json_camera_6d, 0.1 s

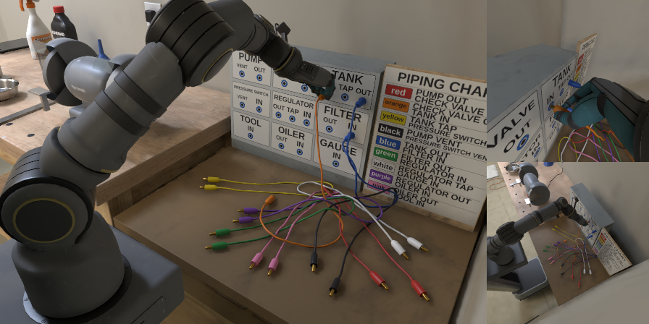R 179 -149 866, 33 42 84, 84 28 -47, 2, tips 17 28 104, 13 48 105, 6 38 53. Base. Camera 550, -1 -86 -51
{"arm": {"position": [0.179, -0.149, 0.866], "rotation": [0.433, -0.862, 0.262, 0.839, 0.279, -0.467], "gripper": 0.002, "thumb": [0.017, 0.028, 0.104], "index": [0.013, 0.048, 0.105], "middle": [0.006, 0.038, 0.053]}, "base": [0.000, 0.000, 0.000]}

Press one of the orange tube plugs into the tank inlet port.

{"arm": {"position": [0.182, -0.155, 0.871], "rotation": [0.456, -0.855, 0.248, 0.819, 0.294, -0.492], "gripper": 0.000, "thumb": [0.019, 0.052, 0.094], "index": [0.019, 0.022, 0.092], "middle": [0.006, 0.038, 0.053]}, "base": [0.000, 0.000, 0.000]}
